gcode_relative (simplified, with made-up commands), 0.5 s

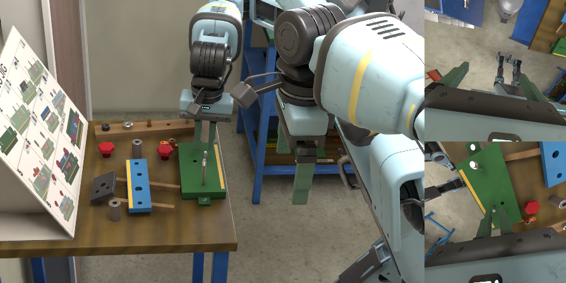R 363 -232 70, 0 -1 -100, 98 -18 0, 17. L 285 230 335, 0 0 -100, 0 -100 0, 110. Base. Camera 486 960 876, -10 -83 -56, -100 9 5

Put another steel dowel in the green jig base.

T1 G91 G1 X8.4 Y-46.1 Z44.8 A0.3 B0.2 C-16.9 S24.7
